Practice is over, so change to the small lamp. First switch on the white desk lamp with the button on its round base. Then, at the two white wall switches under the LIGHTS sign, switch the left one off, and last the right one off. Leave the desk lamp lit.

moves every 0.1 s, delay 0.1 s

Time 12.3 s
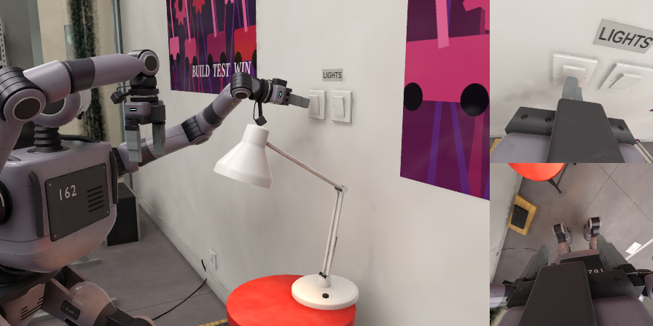C510 R440543516500600500466500406094e391502464 L546518593589527536537500407000e458539622

L512499504
L507499503
hold
L495501498
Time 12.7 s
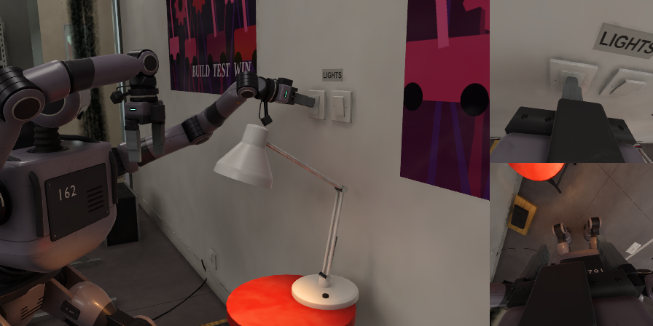C510 R440543516500600500466500406094e391502464 L550518594589527536537500407000e459539620

L486501494
L487500494
L494499498
hold
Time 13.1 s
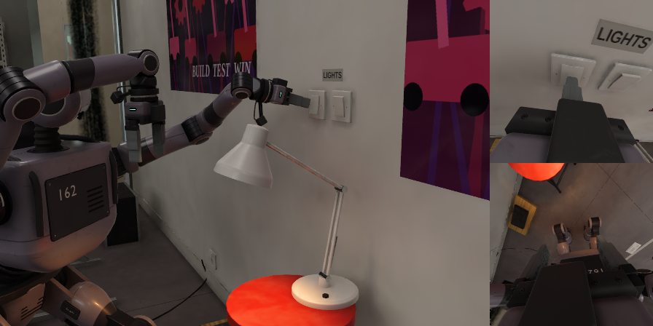C510 R440543516500600500466500406094e391502464 L546518592589527536537500407000e458539622

hold
L499500490
L500500479
L503499467
L507499462e504487468
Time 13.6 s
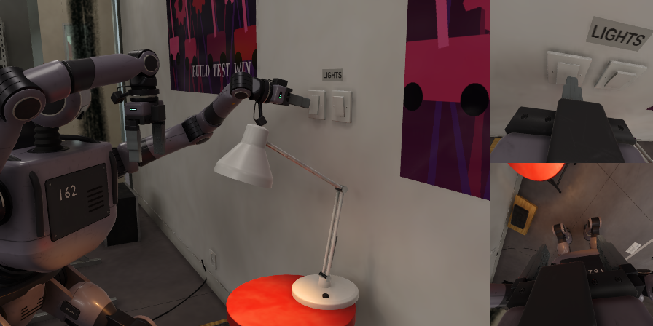C510 R440543516500600500466500406094e391502464 L546518588589527536537500407000e459538619

L511499458e502484462
L514498460e500484459
L517499465
L518498473
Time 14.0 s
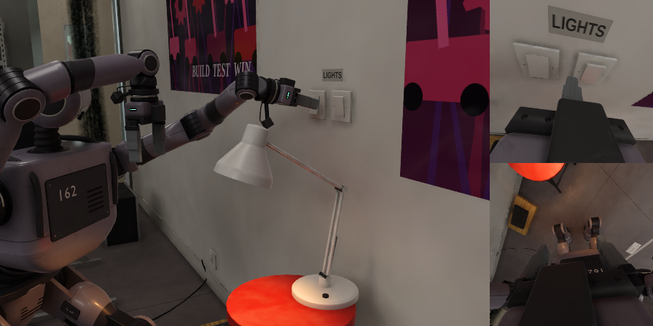C510 R440543516500600500466500406094e391502464 L550518572589527536537500407000e460533603

L517500483e497495469
L515500493e497495479
L514498501
L514499504
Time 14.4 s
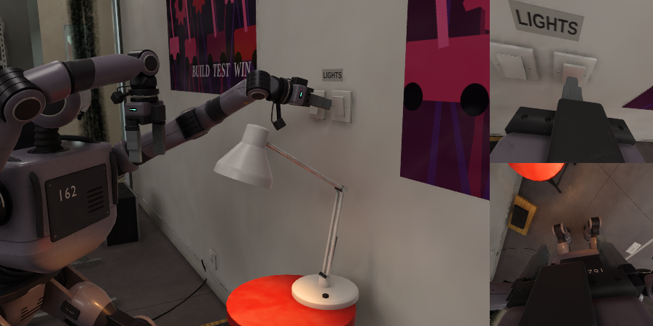C510 R440543516500600500466500406094e391502464 L558518564589527536537500407000e459530588

L513500505500500499500
L510500505
L507500504
L503501501
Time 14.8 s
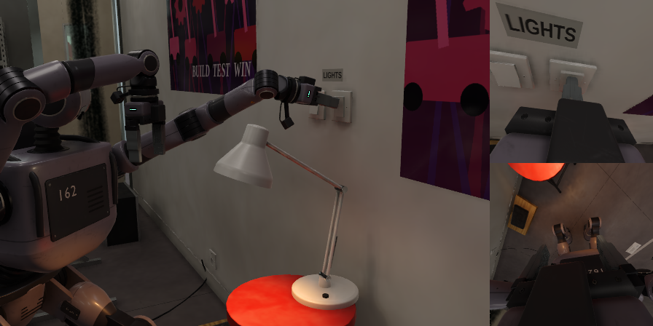C510 R440543516500600500466500406094e391502464 L563518566589527536537500407000e459530585

L493501496
L484501493
L485500494
hold
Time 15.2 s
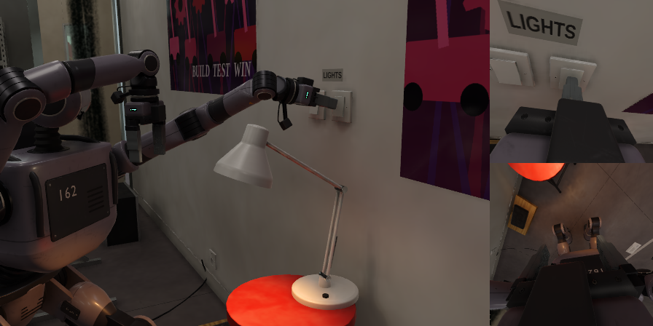C510 R440543516500600500466500406094e391502464 L560518564589526536537500407000e459530588

hold
hold
L491500494500500500540
L482500487500500500540
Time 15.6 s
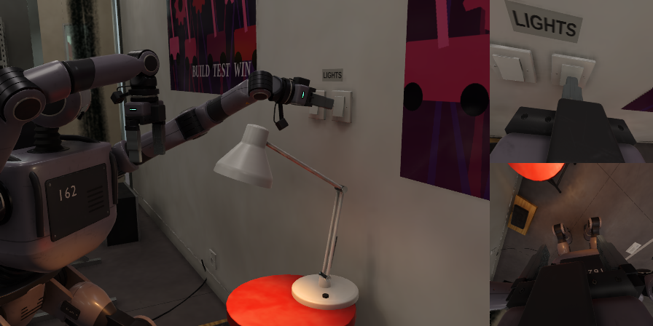C510 R440543516500600500466500406094e391502464 L558518564589526536537500407000e460530589

L472500481500500500540
L467500477500500501540
L467500477500500501540
L471500479500500500540
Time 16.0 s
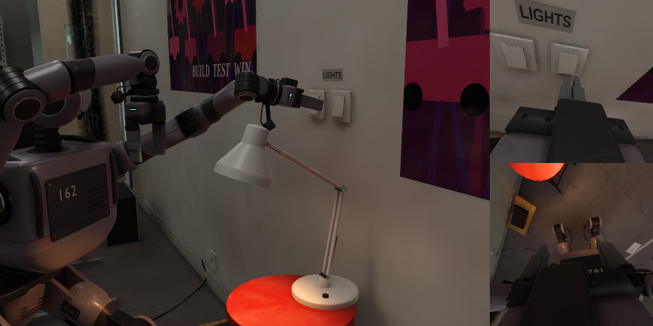C510 R440543516500600500466500406094e391502464 L548518556590526536537500407022e459528591

L478501485500500500540
L485500490500500501532
L492500495
hold
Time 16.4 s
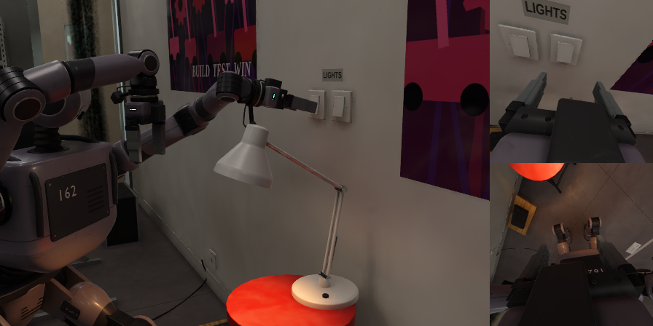C510 R440543516500600500466500406094e391502464 L538518549590527535537500407094e458527591

hold
hold
hold
hold
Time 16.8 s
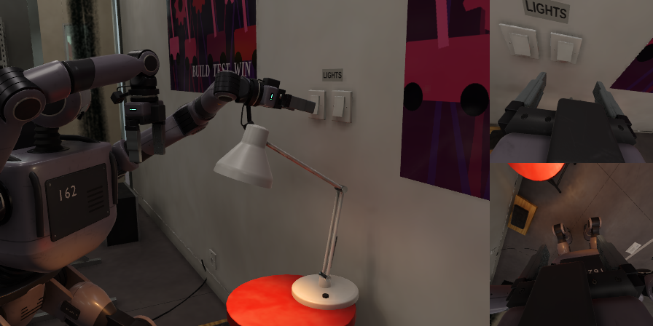C510 R440543516500600500466500406094e391502464 L537518549589527535537500407094e458527590

hold
hold
hold
hold
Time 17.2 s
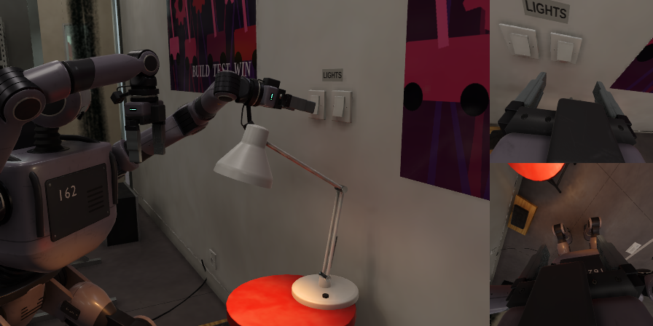C510 R440543516500600500466500406094e391502464 L538518549589527536537500407094e458527590

hold
hold
hold
hold
hold
hold
hold
hold
hold
hold
hold
hold
hold
hold
hold
hold
hold
hold
hold
L500500499
done
